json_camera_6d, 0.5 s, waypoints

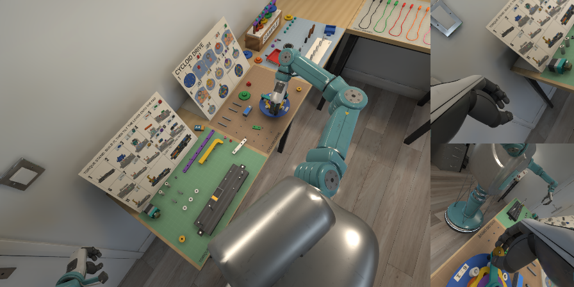R 275 -156 986, 13 46 88, -51 79 -34, 18, tips 15 29 124, 24 62 125, 6 63 125. L -391 391 731, 13 47 87, 63 64 -44, 16, tips 15 -31 125, 24 -63 126, 7 -63 126. Base. Camera 916, -13 -47 -87
{"right": {"position": [0.275, -0.156, 0.986], "rotation": [0.851, 0.402, -0.338, -0.509, 0.789, -0.344], "gripper": 0.018, "thumb": [0.015, 0.029, 0.124], "index": [0.024, 0.062, 0.125], "middle": [0.006, 0.063, 0.125]}, "left": {"position": [-0.391, 0.391, 0.731], "rotation": [0.769, -0.603, 0.211, 0.625, 0.642, -0.444], "gripper": 0.016, "thumb": [0.015, -0.031, 0.125], "index": [0.024, -0.063, 0.126], "middle": [0.007, -0.063, 0.126]}, "base": [0.000, 0.000, 0.000]}

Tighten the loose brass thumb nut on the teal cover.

{"right": {"position": [0.275, -0.155, 0.986], "rotation": [-0.169, 0.877, -0.450, -0.976, -0.087, 0.198], "gripper": 0.002, "thumb": [0.016, 0.042, 0.121], "index": [0.023, 0.057, 0.124], "middle": [0.006, 0.056, 0.123]}, "left": {"position": [-0.392, 0.392, 0.732], "rotation": [0.769, -0.603, 0.211, 0.625, 0.641, -0.445], "gripper": 0.016, "thumb": [0.015, -0.031, 0.125], "index": [0.024, -0.063, 0.126], "middle": [0.007, -0.063, 0.126]}, "base": [0.000, 0.000, 0.000]}
